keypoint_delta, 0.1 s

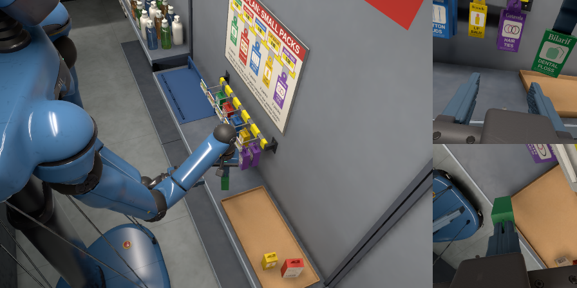R 77 1013 731, 6 100 5, 100 -6 -3, 2. L -22 1106 786, 96 0 28, 28 0 -96, 67. Base. Camera 1988, 3 76 65, 100 -4 0

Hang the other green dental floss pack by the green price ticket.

R485523544491499487482502492 L500500500 B500500500
